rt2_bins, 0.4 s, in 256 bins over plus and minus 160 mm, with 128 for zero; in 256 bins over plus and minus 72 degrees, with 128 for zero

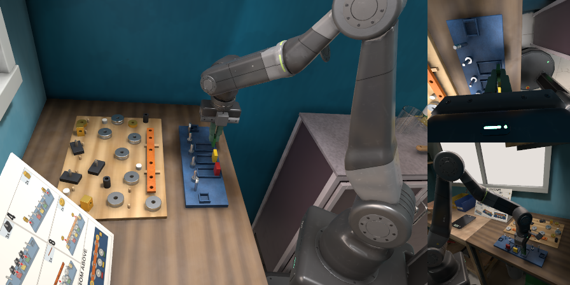R 507 -159 916, 0 0 -100, -87 -49 0, 7. Base. Camera 335 555 1509, 18 -75 -64, -92 -36 17

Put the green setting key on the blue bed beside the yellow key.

0 128 128 118 128 128 128 255 128 128 128
